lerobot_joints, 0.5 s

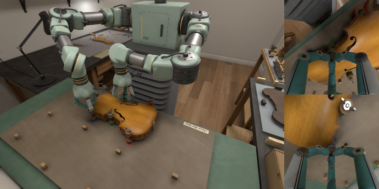R joints 97 24 -115 89 -106 80 -141, 538 -125 922, 0 0 -100, 100 0 0, 8, tips 0 -14 132, 10 6 132, -9 5 131. L joints 80 11 -93 109 -136 108 149, 390 -23 922, 0 0 -100, 10 100 0, 9, tips 0 14 131, 11 -7 132, -9 -4 131. Torso joints 411. Base. Camera 850 332 1392, -69 -37 -62, -47 88 0
{"right_j1.pos": 96.6, "right_j2.pos": 23.9, "right_j3.pos": -115.0, "right_j4.pos": 88.6, "right_j5.pos": -105.9, "right_j6.pos": 80.1, "right_j7.pos": -140.6, "right_grip.pos": 6, "right_thumb_x.pos": 0.0, "right_thumb_y.pos": -14.0, "right_thumb_z.pos": 132.0, "right_index_x.pos": 9.8, "right_index_y.pos": 5.5, "right_index_z.pos": 131.9, "right_middle_x.pos": -9.5, "right_middle_y.pos": 5.2, "right_middle_z.pos": 131.5, "left_j1.pos": 80.0, "left_j2.pos": 10.8, "left_j3.pos": -92.6, "left_j4.pos": 109.4, "left_j5.pos": -135.5, "left_j6.pos": 108.4, "left_j7.pos": 148.6, "left_grip.pos": 6, "left_thumb_x.pos": 0.0, "left_thumb_y.pos": 13.6, "left_thumb_z.pos": 131.1, "left_index_x.pos": 11.1, "left_index_y.pos": -6.7, "left_index_z.pos": 132.2, "left_middle_x.pos": -9.5, "left_middle_y.pos": -4.3, "left_middle_z.pos": 130.8, "t1.pos": 410.7, "forward.pos": 0.0, "left.pos": 0.0, "turn_left.pos": 0.0}

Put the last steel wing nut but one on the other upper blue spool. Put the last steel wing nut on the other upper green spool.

{"right_j1.pos": 92.1, "right_j2.pos": 25.2, "right_j3.pos": -109.6, "right_j4.pos": 88.6, "right_j5.pos": -112.0, "right_j6.pos": 84.3, "right_j7.pos": -94.0, "right_grip.pos": 0, "right_thumb_x.pos": 0.0, "right_thumb_y.pos": -4.2, "right_thumb_z.pos": 125.2, "right_index_x.pos": -0.5, "right_index_y.pos": -3.1, "right_index_z.pos": 123.3, "right_middle_x.pos": -1.0, "right_middle_y.pos": -0.9, "right_middle_z.pos": 125.0, "left_j1.pos": 84.7, "left_j2.pos": 10.1, "left_j3.pos": -100.2, "left_j4.pos": 109.3, "left_j5.pos": -128.7, "left_j6.pos": 97.4, "left_j7.pos": 107.2, "left_grip.pos": 0, "left_thumb_x.pos": 0.0, "left_thumb_y.pos": 6.6, "left_thumb_z.pos": 127.0, "left_index_x.pos": 0.1, "left_index_y.pos": 0.4, "left_index_z.pos": 123.1, "left_middle_x.pos": -0.5, "left_middle_y.pos": -0.3, "left_middle_z.pos": 124.8, "t1.pos": 413.7, "forward.pos": 0.0, "left.pos": 0.0, "turn_left.pos": 0.0}
